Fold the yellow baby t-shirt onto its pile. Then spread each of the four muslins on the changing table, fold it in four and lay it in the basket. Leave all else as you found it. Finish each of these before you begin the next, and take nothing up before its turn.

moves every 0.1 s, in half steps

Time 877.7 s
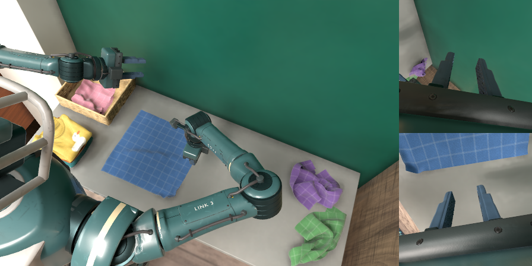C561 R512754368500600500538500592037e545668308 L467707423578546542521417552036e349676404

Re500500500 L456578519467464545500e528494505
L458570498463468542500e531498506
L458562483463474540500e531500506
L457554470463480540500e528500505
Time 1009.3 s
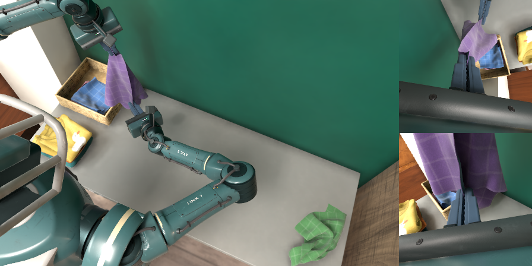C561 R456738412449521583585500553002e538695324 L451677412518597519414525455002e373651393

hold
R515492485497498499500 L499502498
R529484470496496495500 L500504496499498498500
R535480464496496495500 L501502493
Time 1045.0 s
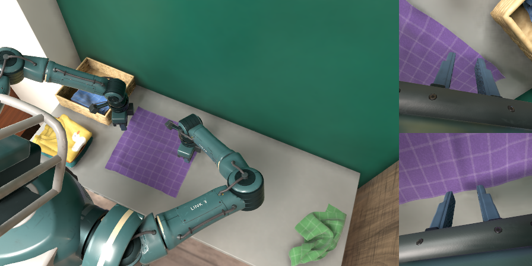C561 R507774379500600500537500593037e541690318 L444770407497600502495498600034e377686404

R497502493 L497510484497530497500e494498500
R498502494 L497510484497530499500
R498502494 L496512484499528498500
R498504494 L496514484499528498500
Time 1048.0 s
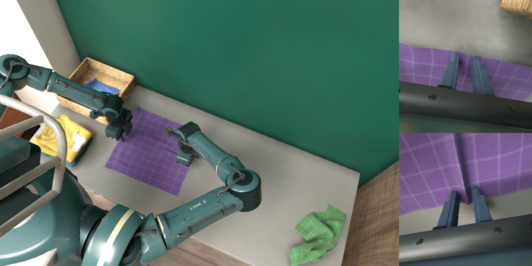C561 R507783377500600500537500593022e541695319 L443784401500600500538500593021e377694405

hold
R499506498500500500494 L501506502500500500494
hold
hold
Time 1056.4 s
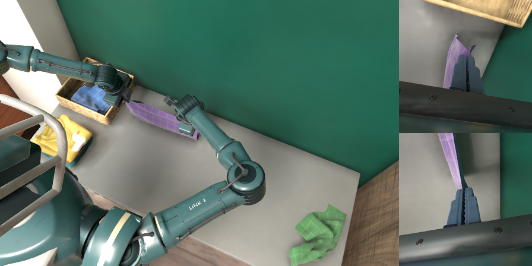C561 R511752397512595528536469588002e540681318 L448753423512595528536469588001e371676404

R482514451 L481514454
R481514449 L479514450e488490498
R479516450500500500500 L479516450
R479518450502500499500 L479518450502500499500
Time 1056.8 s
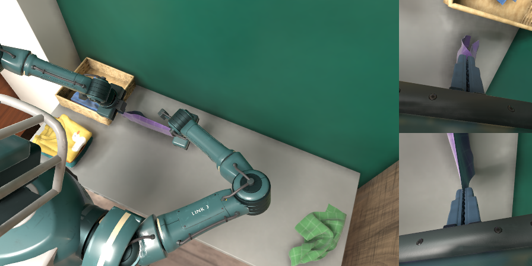C561 R507755386512595529536469588002e543682313 L444756412512595528536469588001e368675404

R481520449502500499500e510504476 L479520450
R478522448504500500500e511504474 L478524448503500501500
R480522452 L479526450504498500500
R480526452502500499500 L481526454504500498500
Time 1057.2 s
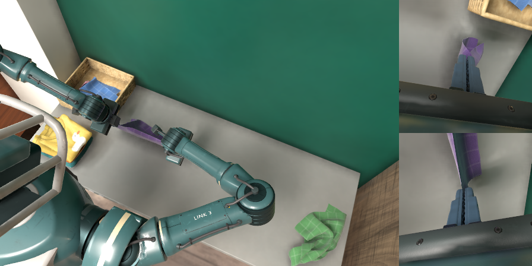C561 R502760375512594531536467587002e545684308 L439761401512594531535467587001e368676404

R481528456504500498500 L482526458
R482528458 L482530458502500499500
R486530461504500498500 L485532459504500498500
R486532462 L486532462504500498500
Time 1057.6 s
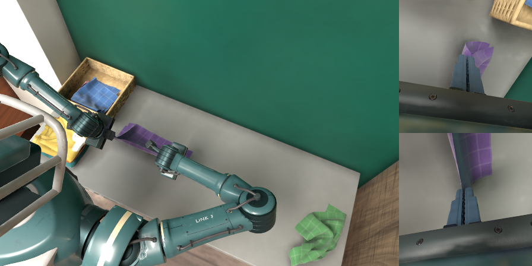C561 R498766366513593533535464586002e546688305 L435767392514593533535464587001e370681405

R485532465502500499500 L486532467
R486534467502500499500 L486534467502500499500e520524500
R487536469 L488536471e520524500
R488534472 L488534472
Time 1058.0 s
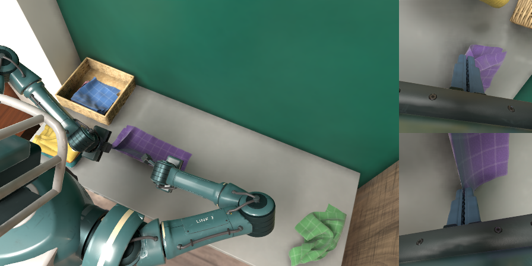C561 R496773359514593535535463586002e547694304 L433775385514593535535463586001e373686405

R489534474e498516505 L490536476
R491532478 L491534480
R495520487 L495520487
R498508496
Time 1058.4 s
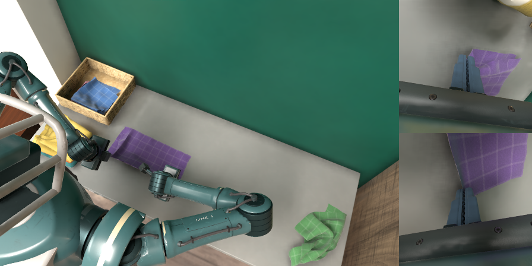C561 R494780355514593535535463586002e546697305 L431781381514593534535463586001e376691405

L500500500
hold
hold
R500500500500500500510 L500500500500500500510
R500500500498500501512 L500502500498500501512
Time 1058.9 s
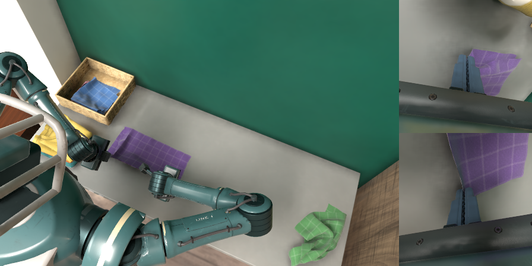C561 R494780355514593535535463586005e546697305 L431781380514593534535463586004e376691405

R499500498496500502500 L499502498496500502500
R498500496494500502500 L498500496494500502503
R496500491493500503500 L496500491493500503500
R493500483493500503500 L493500483491500504500
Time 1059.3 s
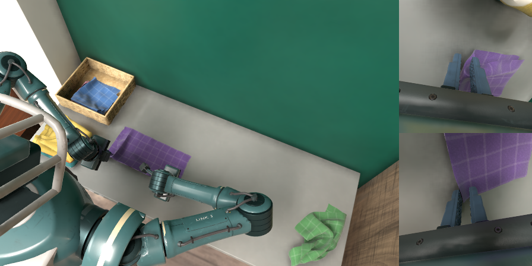C561 R493780354513594531536467587014e546696305 L430781379512594531536467587016e375691405

R490500476491500504500 L490500476491500504500
R489500470487500505504 L488500471489500505500
R491500473487500505500 L489500474487500505500
R492498482487500505508 L492498482487500505507
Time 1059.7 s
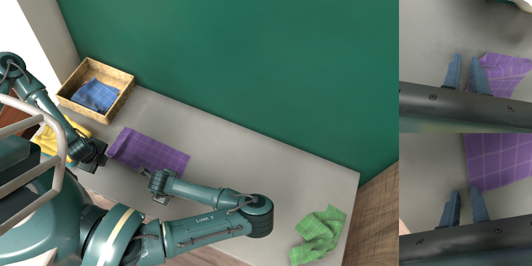C561 R491780348509597523537475590018e547696304 L428781374509597523537476590016e374691405

R496486491485500506500 L496484491485500506500
R500468500483500505508 L499466498483500507514
R502446504483500505500 L501446502483500507500
R502434504483500507500e500456494 L501436502483500507500e477450497
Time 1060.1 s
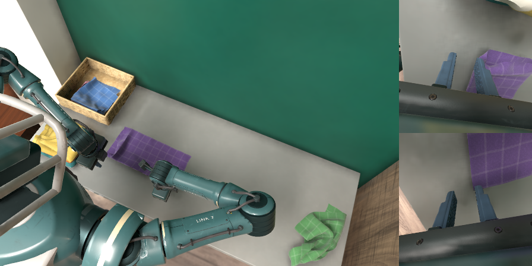C561 R491773347505599511537488592031e547691304 L428774373504599511537488592030e371686405

R500456500489500505500 L500454500489500505500
R500486500
hold
hold
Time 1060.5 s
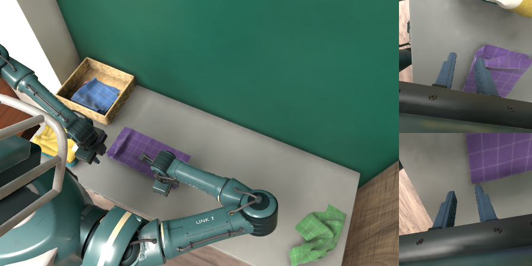C561 R491767347503600506538493592031e547687303 L428769373502600506538493592030e369681405

R500500500
hold
R503498507501506502500 L504498500499494498503
R506494519499518503500 L514494498498482496500
R507490527498528505503 L522494495498472494504
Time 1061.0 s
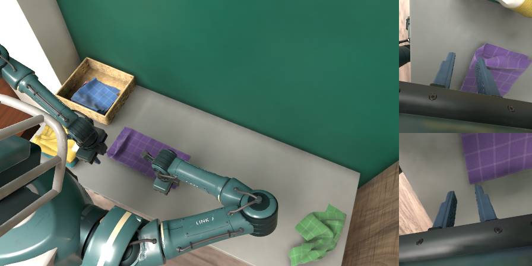C561 R491767349502600506543494590031e547687303 L429768373503600506532493595033e369682405

R507490532498530505500 L522494495498470494500
R506492530500530504500 L521494493498470496500
R504492531499528503500 L521496493497470497500
R502492532497528503504 L524496494496470495505
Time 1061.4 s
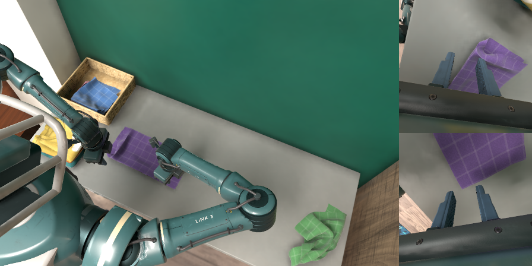C561 R493765356500600505562497578034e546687306 L434767372505600505509494599035e372683405

R499492533497530503500 L524496496498472494500
R498494531499530503500e492490523 L522498495498472496500
R497496529499530503500 L522498495497470497500
R498496531499530503500 L522498495497470497503
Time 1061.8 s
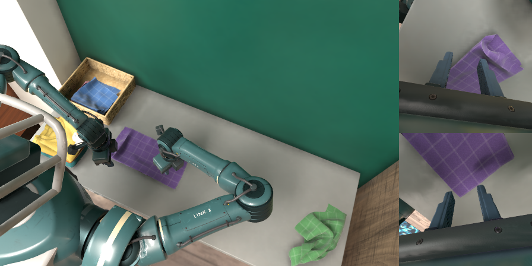C561 R492763363498600503578499562038e544685311 L439766371507600505487496599040e376684405

R498498531496528502500 L522500495497472497500
R496498532496528502503 L522500495497472497500e522500495
R494500531498530501500 L522500495497470499500e521498498
R493500529498530501500 L524500496499470498500
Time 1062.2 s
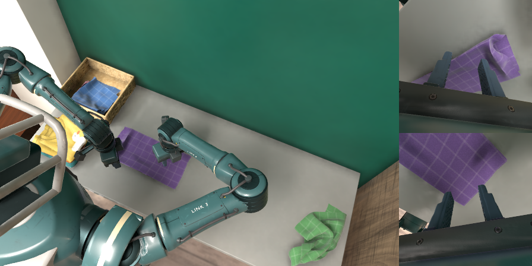C561 R491763369497600501590502543041e542685317 L444766370507600504465499594043e380685404

R494500531498530501500 L524502494499472498500
R491502530498528501500 L522504495497472499500
R489500531498528501500 L523502497497470499500
R485502532498530501500 L523504497497470499500
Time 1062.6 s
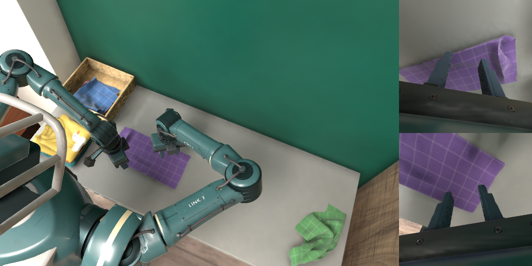C561 R489763376497600500597503522041e539686322 L449767369507600505445500584043e385687403

R484502533497530499500 L522508495497472499500
R481504532497528499500 L523510497499472498503
R479504533497528499500 L523510497500470500500
R477506533497530499500 L523510497498470501500
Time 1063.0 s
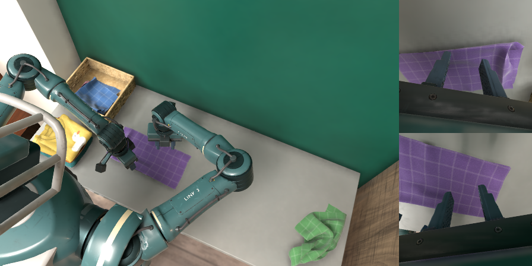C561 R485764383497600499600503500041e534687330 L454769368506600505428501569046e390690402

R477506533497530499500 L523512497498472501500e523506493
R475506534497528499500e466498538 L523514497500472500500
R471506534497528497500e464502539 L523514497500470500500
R471506534497530497500e464504537 L523514497500470500500
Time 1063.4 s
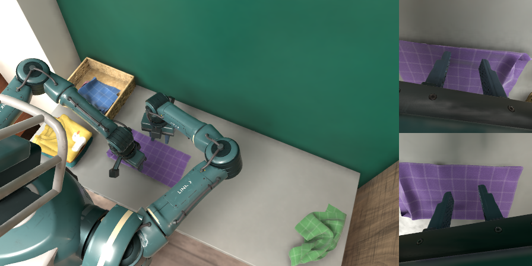C561 R480765391497600496597502478041e527688338 L459772367505600506414501552046e395692400

R471510534497530497500 L523516497501470502500
R477508527499522498500 L518514497501478502500
R488504512500510500500 L508506499500490500500
hold
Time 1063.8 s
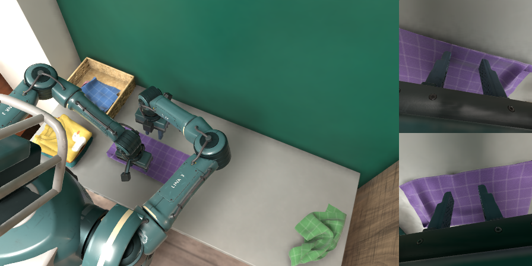C561 R475766396498600495593500462041e521689343 L462774367502600507407500537046e399695398

hold
L500512500498500501500
L500526500496500502500
L498532501496500502500
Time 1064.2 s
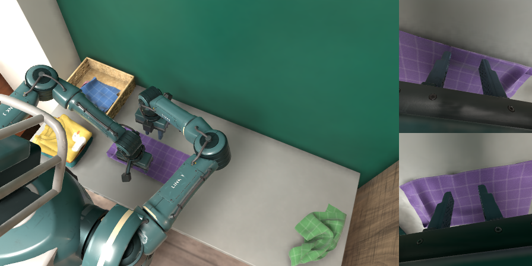C561 R475766396498600495593500462041e521689343 L462777367502600505407500537046e399697398

L498532501496500502500
L498532501496500502500
L500528500496500500500
L500518500496500500497
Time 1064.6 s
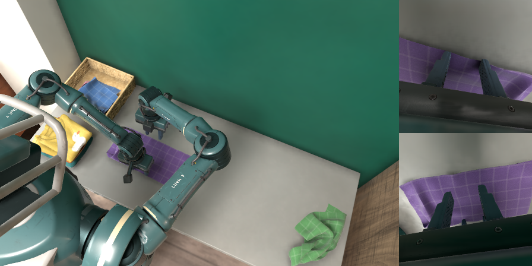C561 R475766396498600495593500462041e521689343 L462784367501600502407500537046e399702398

hold
hold
hold
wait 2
L501502502500500500492
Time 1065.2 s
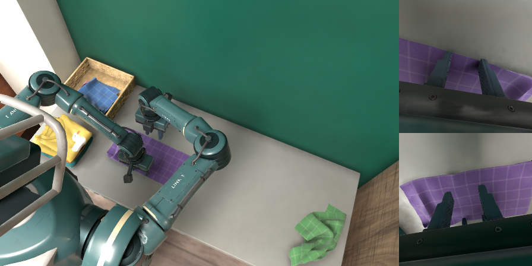C561 R475766396498600495593500462041e521689343 L462784367501600501407500537044e399702398

L502502504500500500490
L502502504500500500490
hold
hold
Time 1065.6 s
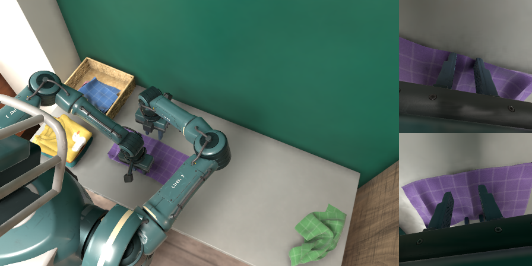C561 R475766396498600495593500462041e521689343 L462784367500600501407500537029e399702397

L501502502500500500493
hold
L501502502
hold
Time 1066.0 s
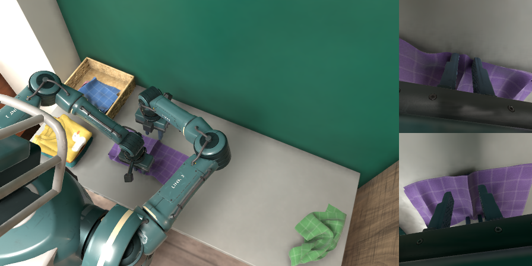C561 R475766396498600495593500462041e521689343 L462784368500600501407500537022e399702397

L501502502500500500494
hold
hold
hold
L501502502500500500494
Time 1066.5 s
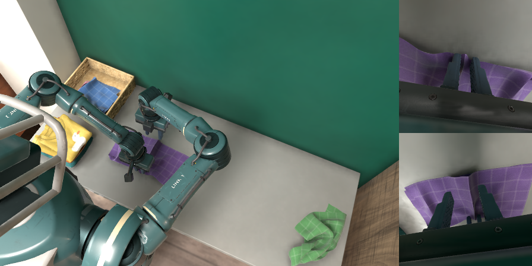C561 R475766396498600495593500462041e521689343 L462784368500600501407500537012e399702397

hold
hold
L501504502502500499497
hold
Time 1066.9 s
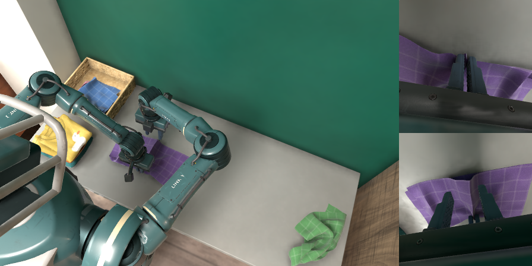C561 R475766396498600495593500462041e521689343 L462784368501600502407500537007e399702397

hold
hold
L501504502500500500497
hold
L501504502500500500505
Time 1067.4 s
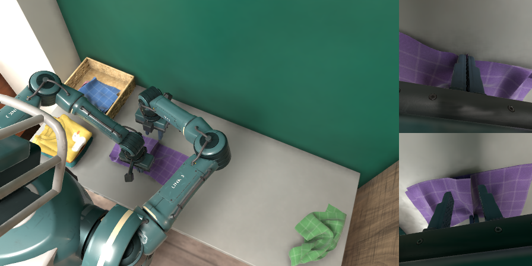C561 R475766396498600495593500462041e521689343 L462784368501600502407500537002e399702397

hold
L500504500500500500495
hold
hold
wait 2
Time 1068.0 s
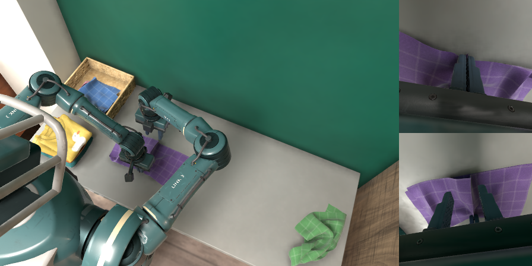C561 R475766396498600495593500462041e521689343 L462784368501600502407500537002e399702397

hold
hold
hold
L501504502
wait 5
L501488502
L501474502502500499500e497480503
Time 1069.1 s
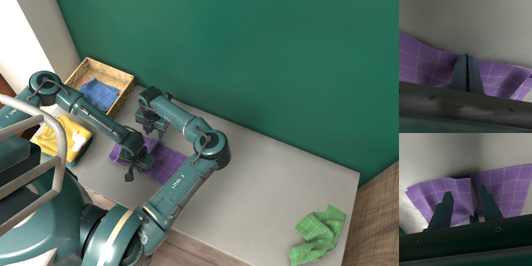C561 R475766396498600495593500462041e521689343 L462783368500600502407500537002e399702398

L501466502504500498500e499474503
L500466500504500498500e499476503
L501466502504500498500e499476503
L501466502e495474504
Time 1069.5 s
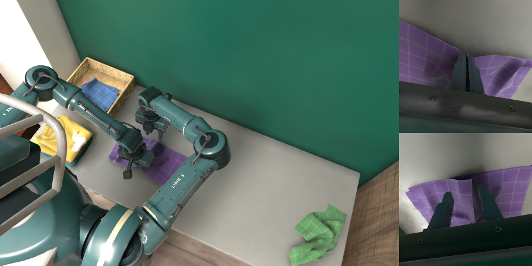C561 R475767396498600495593500462041e521689343 L463776369502600505407500537002e399696398

L501464502502500499500
L500468500504500498500
L500480500
hold
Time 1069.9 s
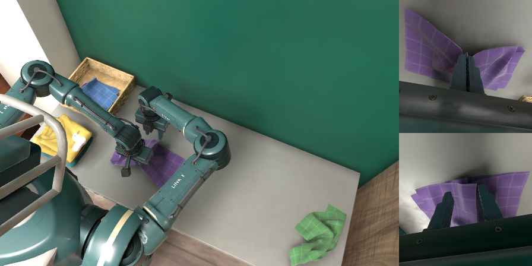C561 R475766396498600495593500462041e521689343 L463770369503600507407500537002e398692399

hold
hold
hold
R499516498500500500503
R500532496498500501500
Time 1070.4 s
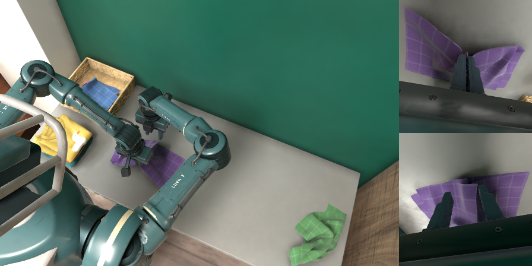C561 R475768396498600495593500462044e521690343 L463769369503600507407500537002e398692399

R500538496
R498538496498500501500
R498538494
R500538496498500501500
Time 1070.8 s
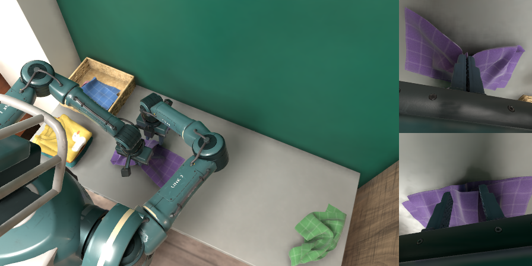C561 R475776395497600494593500462044e520694344 L463770369503600507407500537002e398692399

R500538496498500501503
R498534496498500501500
R498522496
hold
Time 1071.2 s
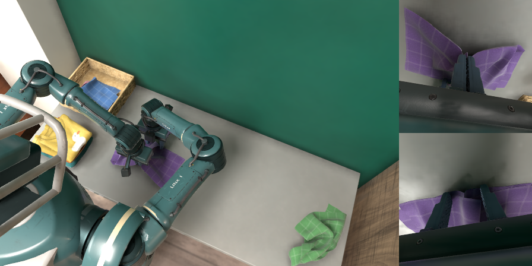C561 R474782394497600492593500462047e519698345 L463770369503600507407500537002e398692399

hold
hold
hold
R502504499499500498490
hold
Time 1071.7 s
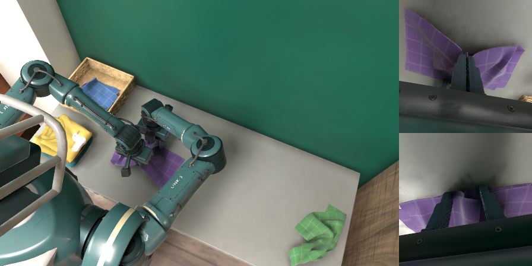C561 R474782394497600493593500462040e519698345 L463770369503600507407500537002e398692399

R501504497
R501504497497500499497
hold
hold
R502504499500500500500
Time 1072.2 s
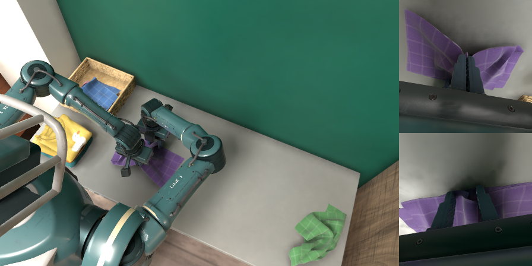C561 R474782394497600492593500462034e519698345 L463770369503600507407500537002e398692399

R502504499500500500490
R501504497499500498490
hold
R503504497499500498503
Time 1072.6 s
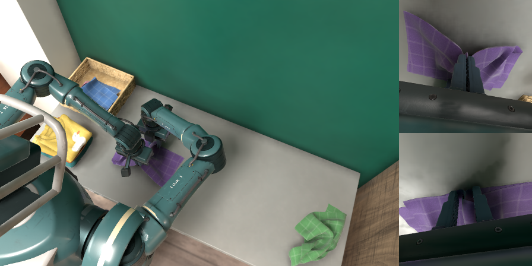C561 R474782394497600492593500462024e519698345 L463770369503600507407500537002e398692399

R503504497500500500493
R501504497500500500490
R499504498497500499490
R501504497497500499490
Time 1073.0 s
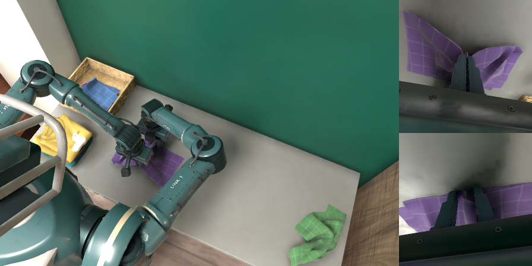C561 R474782394497600492593500462024e519698345 L463770369503600507407500537002e398692399

hold
hold
R502504499500500500493
hold
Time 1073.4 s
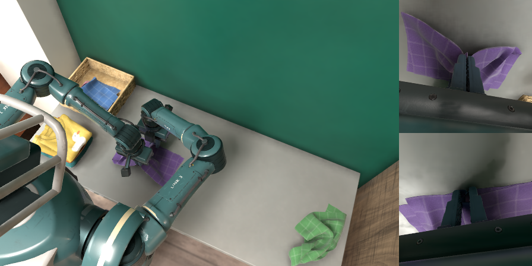C561 R474782394496600492593500462013e519698345 L463770369503600507407500537002e398692399

R501504497499500498494
R501504497499500498495
R499504498500500500504
hold
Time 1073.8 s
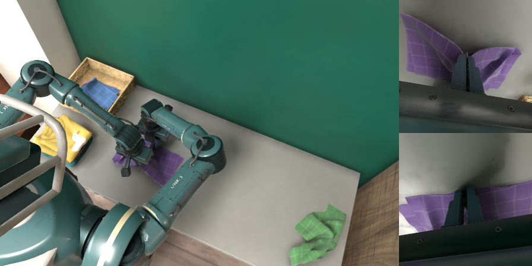C561 R474782394497600492593500462007e519698344 L463770369503600507407500537002e398692399

hold
hold
R500500500
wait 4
R499502498500500500495
R499504498
hold
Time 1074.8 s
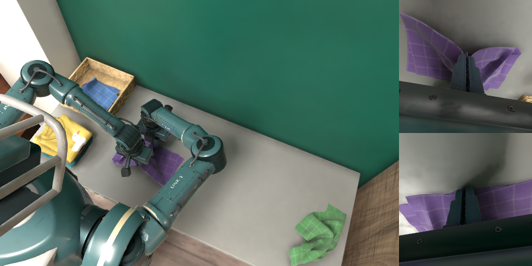C561 R474782394497600492593500462003e520698344 L463769369503600507407500537002e398692399

hold
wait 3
R500490500 L502496499
R501478502 L503492497
R502468504502500499500 L503488497
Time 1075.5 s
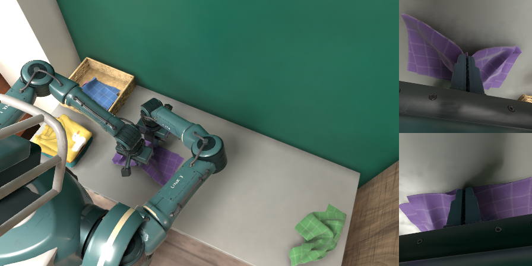C561 R474780394497600492593500462003e520697344 L463769369503600507407500537002e398692398

R502466504 L501486497
R499464503 L499482498
R497464503 L499482498
R498464505 L499480498
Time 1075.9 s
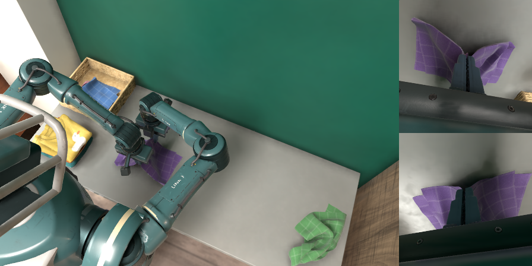C561 R474772394497600493593500462003e521693344 L463765368503600507407500537002e398690399

R500462504502500499500 L500478500
R500462504 L501476502
R500462504 L498474501
R498460505500502500500 L496470502500502500500
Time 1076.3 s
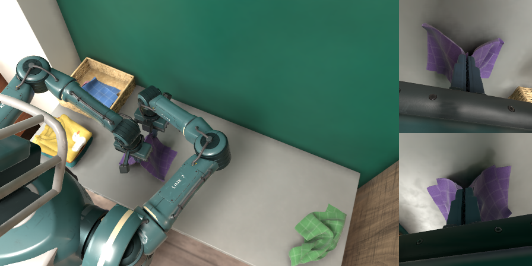C561 R474764395497600494593500462003e521689343 L463760368503600507407500537002e398687399

R496458506 L495466504
R498456505501502497500 L493464505500502500500
R497456508502502499500 L492462506501502502500
R497454508500504500500 L492458508501504502500e489470500
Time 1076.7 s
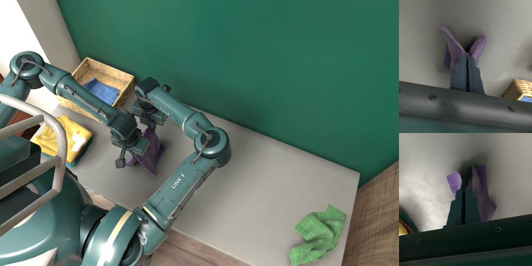C561 R473755397498600495592500461003e521684343 L462752369503600507408500539002e395683399

R496456506500504500500 L492454508500504500500
R494454507500504500500 L491452508500504500500
R494456507500504500500 L491456508
R498472505 L494472507500502500500
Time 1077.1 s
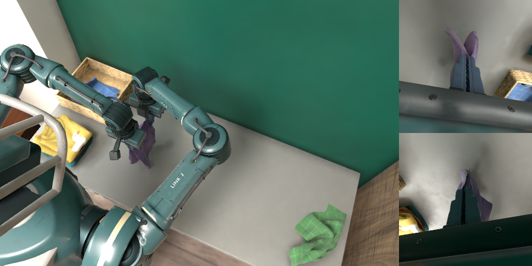C561 R472745398497600495591500458003e520679343 L460742371503600507409500541002e392677400

hold
R500500500 L500500500
hold
hold
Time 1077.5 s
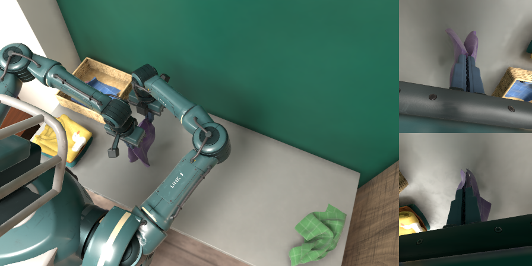C561 R472743398497600495591500458003e520679343 L460741372503600507409500542002e391677400

hold
hold
hold
hold
